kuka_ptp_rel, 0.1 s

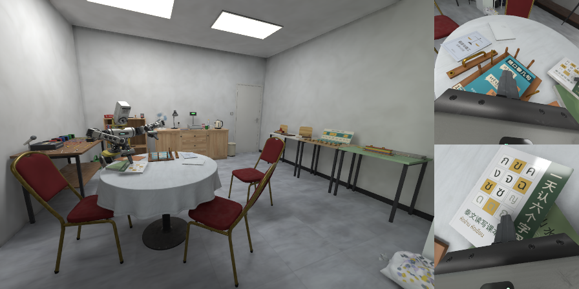R joints 105 35 -118 75 -96 51 47, 649 -236 50, 53 -1 -85, -3 -100 -1, 0. L joints 120 48 -107 128 -129 74 88, 504 160 198, 85 1 -53, 0 -100 -1, 0. Torso joints 230. Base. Camera 2062 -1027 537, -53 82 -20, 84 54 3

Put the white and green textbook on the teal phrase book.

R: PTP_REL {A1 1.13, A2 1.99, A3 -0.60, A4 4.77, A5 -2.17, A6 0.48, A7 3.23}
R: GRIP(0.1)
